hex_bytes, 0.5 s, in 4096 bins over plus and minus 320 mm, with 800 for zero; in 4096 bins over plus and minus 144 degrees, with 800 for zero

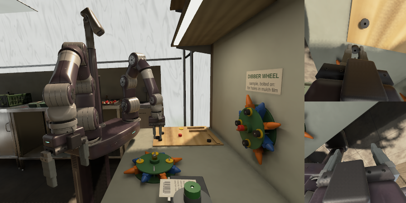R -255 256 409, 0 100 -1, -43 -1 -91, 94. L 17 339 858, 1 100 0, 100 -1 -2, 23. Base. Camera 403, -1 15 99, 100 4 0

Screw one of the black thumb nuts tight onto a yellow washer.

8018028018008008000004CE7B277A7FD7FE75CFFF800800800
